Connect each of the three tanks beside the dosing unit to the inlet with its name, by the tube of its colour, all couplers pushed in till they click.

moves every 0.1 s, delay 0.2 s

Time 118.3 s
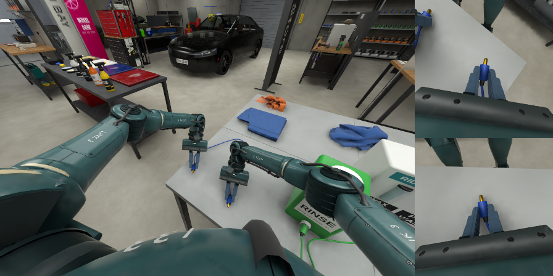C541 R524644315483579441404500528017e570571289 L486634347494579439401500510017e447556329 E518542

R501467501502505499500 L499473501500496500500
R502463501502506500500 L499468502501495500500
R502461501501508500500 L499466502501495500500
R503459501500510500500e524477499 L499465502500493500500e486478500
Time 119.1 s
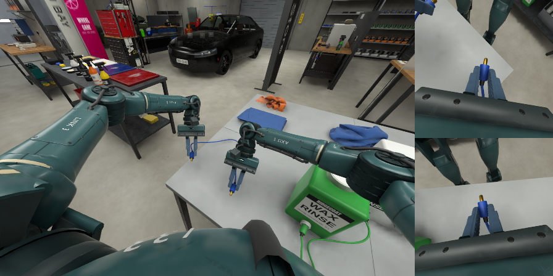C541 R526616317472581449413501548017e590555288 L485610349504580440400500494017e435541330 E518542

R511448505499526501500 L501456504498480500500
R512448506499527501500 L501456504498478499500
R513450506499528501500e531475478 L500457505499477499500e476480490
R515453507500529501500 L500459505499476499500
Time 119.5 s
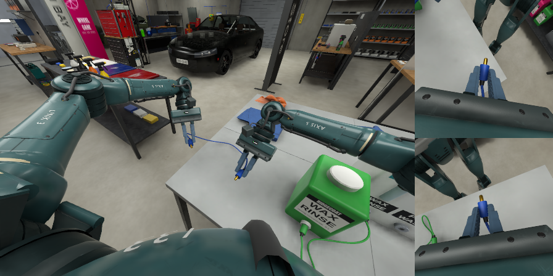C541 R530595319455580461434500575017e604546281 L485592351520578441406500467017e425534327 E518542

R515458506500529501500 L501463505499476499500
R515464505499529501500 L501469505499477499500
R514471504499527501500 L500474505499478499500
R515478503500526501500 L500479504500478500500
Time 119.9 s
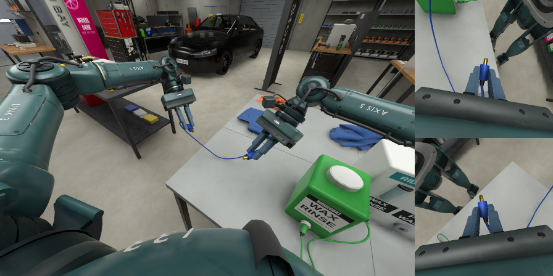C541 R536576321442580482471500596017e616537271 L486575353540577450422500437017e415528322 E518542

R516481501500525501500 L499482504500477500500
R518483500500526501500 L499484504500475500500e477492483
R519484499500528501500 L497484504500474500500
R521485498500529501500e516487467 L497485503500473500500
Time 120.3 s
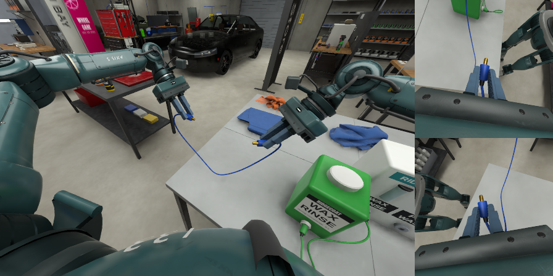C541 R544566322439579508513500599017e624532259 L485566355556576468451500413017e406525315 E518542

R522486497500529501500e514485466 L496486503500472500500
R524486497500529501500 L495486502501471500500
R524488496500528501500 L494487502501472500500
R523489496500527500500 L494488502500473500500
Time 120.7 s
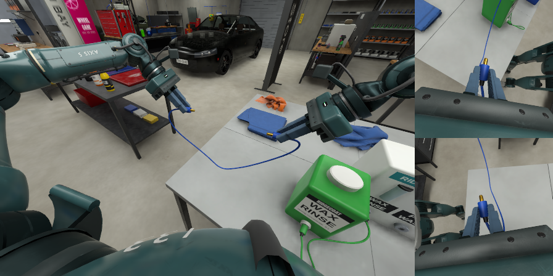C541 R552560322445578530548500588017e630527245 L484560356564576490484500401017e396523307 E518542

R522490496500526500500 L494490502500474500500
R521491496500524500500 L494491502500475500500
R520492495500522500500 L494491501500478500500
R517493496500519500500 L495493501500481500500
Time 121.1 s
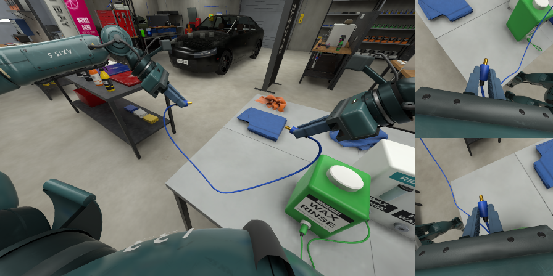C541 R562556320460577549578500563017e633524236 L482556356563576515522500403017e390523300 E518542

R514495497500515500500 L496495501500485500500e496495493
R510497497500511500500 L497496501500489500500
R507498498500507500500 L498497500500493500500
R503499499
